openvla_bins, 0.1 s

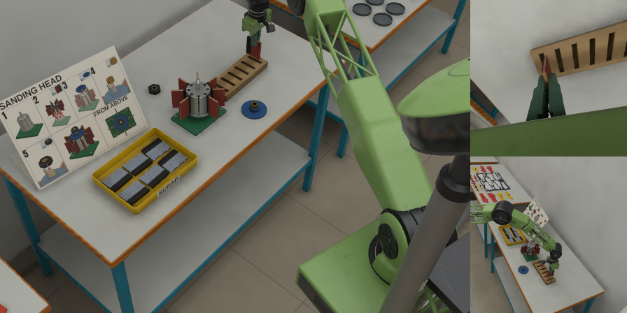R 72 -405 2209, -3 65 76, -64 57 -52, 5. Base. Camera 1506, 3 -65 -76

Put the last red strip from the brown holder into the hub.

120 129 107 127 134 135 0 128 128 128
